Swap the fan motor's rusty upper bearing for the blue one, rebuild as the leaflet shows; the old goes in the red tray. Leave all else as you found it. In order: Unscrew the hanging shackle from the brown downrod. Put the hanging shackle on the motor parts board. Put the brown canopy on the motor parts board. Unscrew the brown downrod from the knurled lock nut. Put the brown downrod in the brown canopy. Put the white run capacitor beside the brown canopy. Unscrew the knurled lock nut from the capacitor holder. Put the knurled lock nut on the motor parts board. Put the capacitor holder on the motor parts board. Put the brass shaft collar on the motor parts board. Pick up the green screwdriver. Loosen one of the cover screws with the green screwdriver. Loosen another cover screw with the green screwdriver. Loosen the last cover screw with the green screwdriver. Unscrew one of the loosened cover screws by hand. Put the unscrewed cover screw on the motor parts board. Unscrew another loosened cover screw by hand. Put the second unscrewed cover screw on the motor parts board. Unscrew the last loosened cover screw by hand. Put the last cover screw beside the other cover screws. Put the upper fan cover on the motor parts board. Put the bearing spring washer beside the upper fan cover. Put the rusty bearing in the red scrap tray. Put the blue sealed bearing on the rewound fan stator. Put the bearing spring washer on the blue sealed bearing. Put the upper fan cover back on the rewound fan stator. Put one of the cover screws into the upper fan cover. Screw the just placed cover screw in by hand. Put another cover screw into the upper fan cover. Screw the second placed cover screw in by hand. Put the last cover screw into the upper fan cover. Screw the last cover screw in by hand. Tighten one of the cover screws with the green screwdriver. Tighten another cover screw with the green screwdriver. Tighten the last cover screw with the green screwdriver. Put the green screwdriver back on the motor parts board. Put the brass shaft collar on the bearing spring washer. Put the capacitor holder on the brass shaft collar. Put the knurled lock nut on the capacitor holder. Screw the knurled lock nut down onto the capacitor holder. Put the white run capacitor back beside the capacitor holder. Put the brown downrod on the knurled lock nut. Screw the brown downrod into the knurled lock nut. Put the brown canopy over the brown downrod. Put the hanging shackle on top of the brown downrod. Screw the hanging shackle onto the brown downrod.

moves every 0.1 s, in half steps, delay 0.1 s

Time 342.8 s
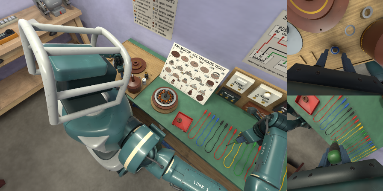C559 R614664292500600501594499534029e568619233 L452722442500600500525500403042e385639420

L497540499
L500522500
hold
hold
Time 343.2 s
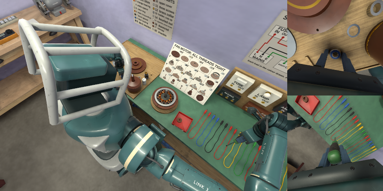C559 R614664292500600501594500534029e568619233 L452726442500600500525500403042e386642420

hold
L500500500500500500485
hold
hold
hold
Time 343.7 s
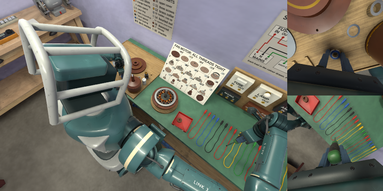C559 R614664292500600501594500534029e568619233 L452726442500600500525500403033e386642420

L500498500
L500494500500500500492
L500486500
L500476500
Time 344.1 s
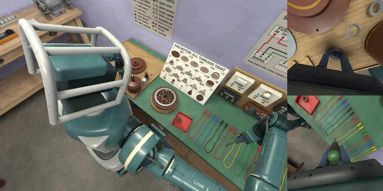C559 R614664292500600501594500534029e568619233 L452725442500600500525500403033e386641420

L500474500
L500478500
L500484500
hold
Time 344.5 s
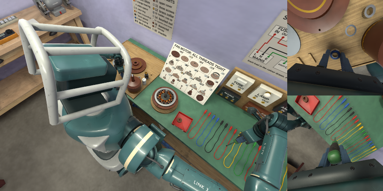C559 R614664292500600501594500534029e568619233 L452720442500600500525500403033e385639420

hold
hold
L508486494500502500500
L519466485500504500500
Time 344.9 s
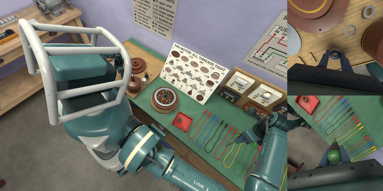C559 R614664292500600501594500534029e568619233 L453717441500600500524500403033e385639420

L535442477500510500500
L546426467500514500500
L553414463500514500500
L552412461498514501500
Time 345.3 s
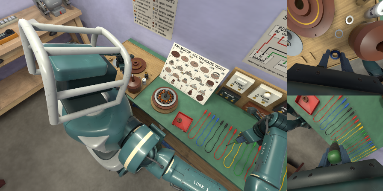C559 R614664292500600501594500534029e568619233 L462704435500600501516501401033e388637422

L553412463498516501500
L555414462500516500500
L554418460500516500500
L557426458500514500500e564482518
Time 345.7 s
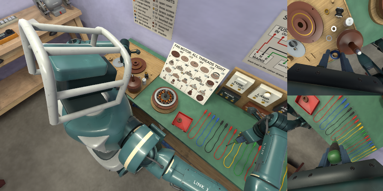C559 R614664292500600501594499534029e568619233 L475683425500600500503500400033e398635426

L567448451500514500500e579486517
L576472444500516500500e591494513
L584490440498516501500
L587498438500514500500
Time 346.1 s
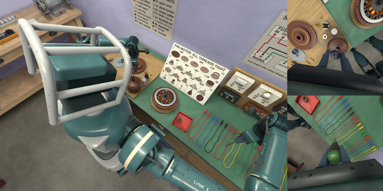C559 R614664292500600501594499534029e568619233 L489677415499600500493500400033e416633429

L588500435500514500500
L588500435499516498500
L588504435499516498500
L587508438500514500500
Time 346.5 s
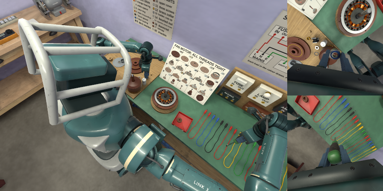C559 R614664292500600501594499534029e568619233 L511678399499600500481500402033e439634426

L585516439502514499500
L585522439501516497500
L584524437499516498500
L582524441499514498500
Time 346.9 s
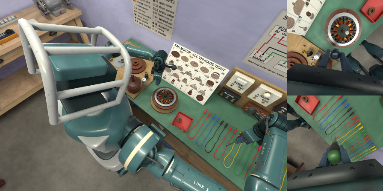C559 R614664292500600501594499534029e568619233 L527682387499600500471500404033e459636417

L564518455499510498500
L541512471499508498500
L519506485
hold
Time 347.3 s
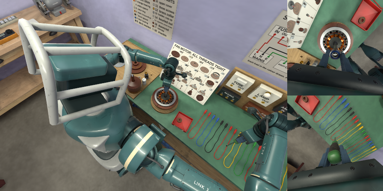C559 R614664292500600501594500534029e568619233 L537685380499600499465499406033e468636410

L500500500
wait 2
L500502500
L500504500
L500506500
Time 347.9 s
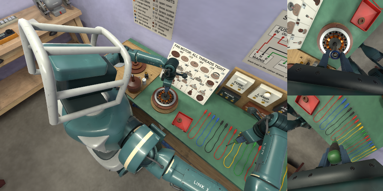C559 R614664292500600501594500534029e568619233 L537685380500600499466499406033e468637410

L501510502
L501512502
L500516500
L500524500502500499500
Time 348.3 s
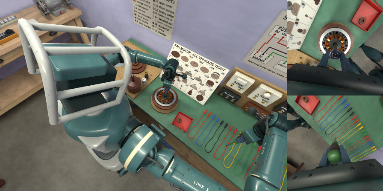C559 R614664292500600501594500534029e568619233 L537688380499600499465499406033e468638410

L500536500
L500552500
L500566500
L500564500
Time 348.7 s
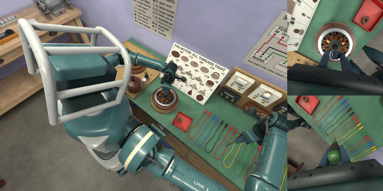C559 R614664292500600501594499534029e568619233 L537697381500600500466500406033e468643409

L500552500
L500530500
L500514500
hold
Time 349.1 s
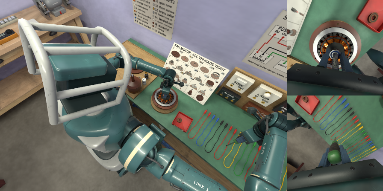C559 R614664292500600501594499534029e568619233 L537706380500600500466500406033e467646408

hold
hold
L500506500500500500514
L500506500500500500510
hold
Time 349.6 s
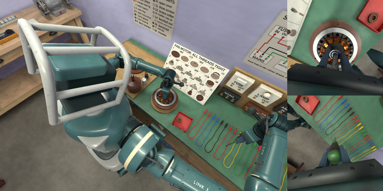C559 R614664292500600501594499534029e568619233 L537706380500600500466500406040e467647408

hold
L500488500
L500472500
L501448502
